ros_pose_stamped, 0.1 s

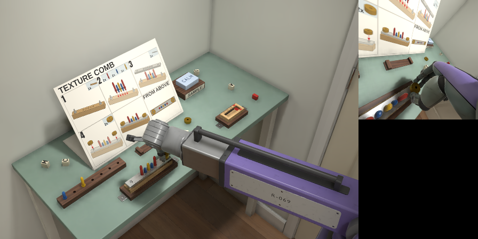R 671 -50 62, 0 0 -100, 35 -94 0, 21, tips 15 29 122, 24 66 123, 5 64 123, -8 28 64, -17 31 56. Base. Camera 115 638 1030, 43 -60 -68, -81 -59 0
pose: {position: {x: 0.6709, y: -0.0505, z: 0.0617}, orientation: {x: -0.984, y: -0.179, z: 0.002, w: 0.000}}
gripper: {position: 0.0211}
thumb: {thumb_x: 0.0153, thumb_y: 0.0289, thumb_z: 0.1216}
index: {index_x: 0.0238, index_y: 0.0664, index_z: 0.1227}
middle: {middle_x: 0.0054, middle_y: 0.0636, middle_z: 0.1228}
ring: {ring_x: -0.0078, ring_y: 0.0284, ring_z: 0.0643}
little: {little_x: -0.0171, little_y: 0.0310, little_z: 0.0564}
base: {forward: 0.0000, left: 0.0000, turn_left: 0.000}

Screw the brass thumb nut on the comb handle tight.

pose: {position: {x: 0.6705, y: -0.0501, z: 0.0610}, orientation: {x: -0.966, y: -0.260, z: 0.003, w: 0.000}}
gripper: {position: 0.0222}
thumb: {thumb_x: 0.0154, thumb_y: 0.0284, thumb_z: 0.1216}
index: {index_x: 0.0238, index_y: 0.0674, index_z: 0.1227}
middle: {middle_x: 0.0055, middle_y: 0.0646, middle_z: 0.1228}
ring: {ring_x: -0.0078, ring_y: 0.0288, ring_z: 0.0650}
little: {little_x: -0.0166, little_y: 0.0310, little_z: 0.0570}
base: {forward: -0.0002, left: -0.0001, turn_left: 0.000}
